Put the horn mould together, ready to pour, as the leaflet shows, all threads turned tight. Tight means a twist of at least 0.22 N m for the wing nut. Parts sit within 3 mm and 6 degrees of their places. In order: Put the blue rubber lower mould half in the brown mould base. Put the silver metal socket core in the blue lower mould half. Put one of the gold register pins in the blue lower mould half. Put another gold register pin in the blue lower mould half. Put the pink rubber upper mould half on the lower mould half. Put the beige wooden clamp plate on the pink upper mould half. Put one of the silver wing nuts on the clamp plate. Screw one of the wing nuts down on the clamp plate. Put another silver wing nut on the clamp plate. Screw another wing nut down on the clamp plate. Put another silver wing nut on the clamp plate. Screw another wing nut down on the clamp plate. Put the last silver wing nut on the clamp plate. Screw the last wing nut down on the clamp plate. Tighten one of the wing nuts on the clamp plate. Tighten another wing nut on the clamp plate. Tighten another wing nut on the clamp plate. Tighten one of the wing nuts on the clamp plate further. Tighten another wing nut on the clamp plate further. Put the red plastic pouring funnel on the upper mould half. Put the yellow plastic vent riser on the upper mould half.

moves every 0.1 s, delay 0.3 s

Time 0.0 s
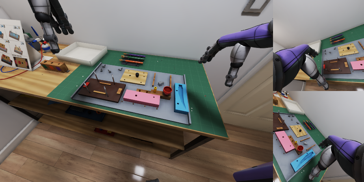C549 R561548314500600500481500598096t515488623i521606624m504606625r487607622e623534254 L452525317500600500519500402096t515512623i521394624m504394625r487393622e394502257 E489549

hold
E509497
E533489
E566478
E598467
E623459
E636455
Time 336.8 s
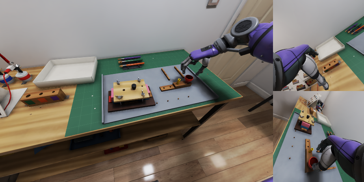C548 R572579354497600500404497528052t515514624i524581625m506581626r490540566e613528279 L391523300500600500524500403096t515512623i521394624m504394625r487393622e377518218 E486548

hold
R500501501
R499508501501499500500
R498515502
R499517501
R500516501
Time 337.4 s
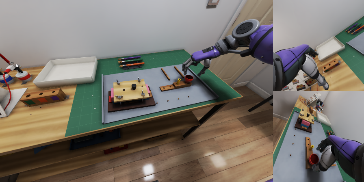C548 R573580354497600500404497529054t515512624i524581625m506581626r490540566e613528279 L391523300500600500524500403096t515512623i521394624m504394625r487393622e377518218 E486548

R500509500
R500503500
hold
hold
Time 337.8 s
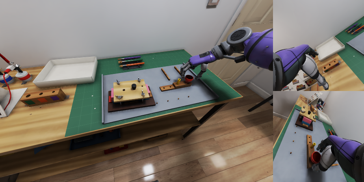C548 R573587355497600501404497528054t515512624i524581625m506581626r490540566e612530280 L391523300500600500524500403096t515512623i521394624m504394625r487393622e377518218 E486548

Rt500503500i500497500m500497500
Rt500505500i500495500m500495500
Rt500505500m500495500
Rt500505500i500495500m500495500
Rt500504500i500495500m500495500
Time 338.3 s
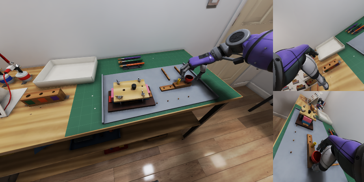C548 R573588355497600501404497528053t515513624i524581625m506581626r490540566e612530280 L391523300500600500524500403096t515512623i521394624m504394625r487393622e377518218 E486548

Rt500504500i500495500m500494500
Rt500504500i500495500m500494500
Rt500499500i500495500m500494500
Rt500504499i500498499m500498499
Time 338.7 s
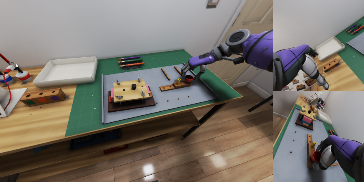C548 R573588355497600501404497528040t515519624i524574626m506573626r490540566e612530280 L391523300500600500524500403096t515512623i521394624m504394625r487393622e377518218 E486548

Rt501512498i499496499m500496498r500500497
Rt501519496i499494498m500494497
Rt501518496i499493498r500500497
Rt501518496i499491498m500492497r500500497
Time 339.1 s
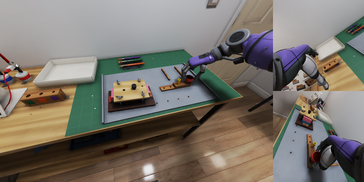C548 R573587355497600501404496528037t515519624i524571625m506570626r490540566e612530280 L391523300500600500524500403096t515512623i521394624m504394625r487393622e377518218 E486548

hold
Rr500500497
Rr500501497
hold
